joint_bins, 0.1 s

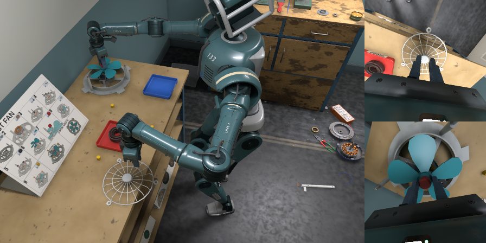R joints 79 22 -58 37 -119 98 161, 638 -292 107, 0 -1 -100, -49 87 -1, 35. L joints 86 71 -80 105 -90 97 -158, 429 366 149, 0 0 -100, 20 98 0, 20. Torso joints 413. Base. Camera 286 989 1065, -3 -66 -75, -100 7 -2

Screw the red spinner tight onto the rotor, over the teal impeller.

128 128 126 128 130 128 109 80 128 128 128 128 128 128 128 46 128 128 128 128
